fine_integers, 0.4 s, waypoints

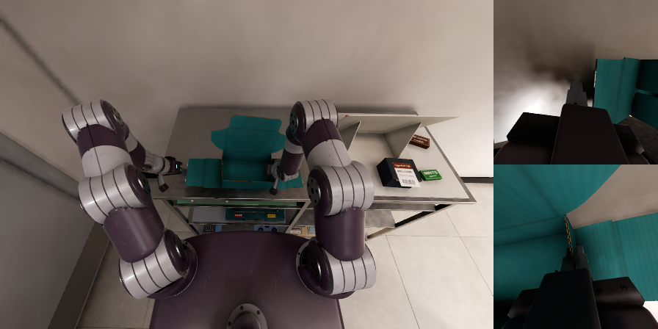R 485 -104 23, 54 18 -82, 4 -98 -18, 6. L 457 282 39, 30 -37 -88, -10 -93 36, 0. Base. Head 0 57. Camera 13 1 791, 54 0 -84, 0 -100 0
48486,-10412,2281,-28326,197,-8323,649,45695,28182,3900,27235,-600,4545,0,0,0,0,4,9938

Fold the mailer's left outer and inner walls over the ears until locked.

48490,-10368,2255,-28312,182,-8394,0,45940,25187,3466,24878,-579,2652,46,-10,-8,-3,12,9935
